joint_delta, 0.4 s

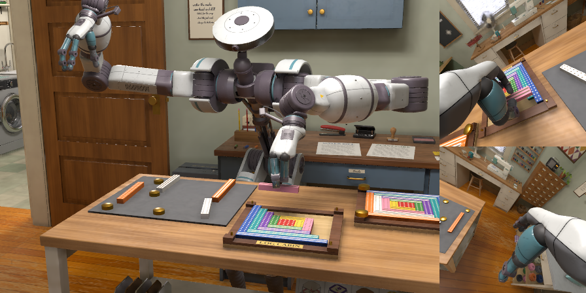R joints 131 70 -52 110 -96 103 -144, 632 -406 1258, 0 0 -100, 100 0 0, 119, tips 21 -14 152, 30 130 154, 6 130 155. L joints 133 71 -97 111 62 -67 61, 770 394 952, 4 -4 -100, -97 -24 -3, 7, tips 24 -38 134, 27 -74 136, 9 -56 79. Torso joints 332. Base. Camera 2043 883 1383, -86 -45 -23, -46 89 -1

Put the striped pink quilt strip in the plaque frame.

Rt500500500 L462508503431497559454493t501491496i502508496m500500500 B500500500
